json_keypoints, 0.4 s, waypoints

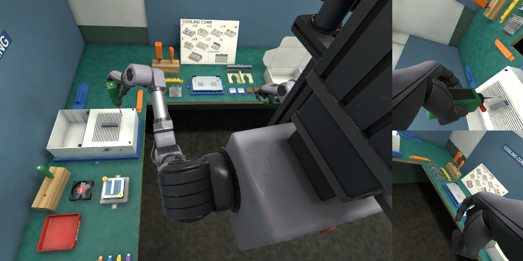R 500 -290 282, 0 0 -100, 94 34 0, 8, tips 16 30 109, 22 63 110, 5 44 74, -11 40 66, -27 38 59. L 600 392 369, -7 55 -84, -99 -12 0, 35, tips 15 -22 124, 23 -72 126, 5 -72 125, -13 -72 121, -32 -68 109. Base. Camera -77 268 1067, 51 -20 -84, -24 -97 8
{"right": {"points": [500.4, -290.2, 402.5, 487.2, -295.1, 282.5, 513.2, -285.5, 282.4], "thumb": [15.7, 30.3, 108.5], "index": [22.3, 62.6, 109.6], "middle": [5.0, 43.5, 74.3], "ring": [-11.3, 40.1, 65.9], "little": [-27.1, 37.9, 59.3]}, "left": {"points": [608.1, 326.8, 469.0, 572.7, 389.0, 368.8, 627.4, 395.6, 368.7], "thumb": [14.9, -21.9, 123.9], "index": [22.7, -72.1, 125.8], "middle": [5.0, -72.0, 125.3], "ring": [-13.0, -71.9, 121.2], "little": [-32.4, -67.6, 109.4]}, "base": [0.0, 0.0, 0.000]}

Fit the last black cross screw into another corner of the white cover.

{"right": {"points": [500.5, -290.2, 402.5, 487.2, -294.9, 282.5, 513.1, -285.4, 282.4], "thumb": [15.6, 30.5, 108.5], "index": [22.5, 62.1, 109.6], "middle": [5.0, 43.5, 74.4], "ring": [-11.4, 40.4, 65.6], "little": [-27.1, 37.9, 59.4]}, "left": {"points": [675.0, 291.1, 429.1, 652.7, 354.2, 327.5, 692.9, 356.3, 328.0], "thumb": [21.6, -73.9, 95.8], "index": [20.7, -42.0, 114.8], "middle": [5.0, -54.1, 118.4], "ring": [-13.0, -64.9, 119.5], "little": [-36.4, -64.6, 109.2]}}
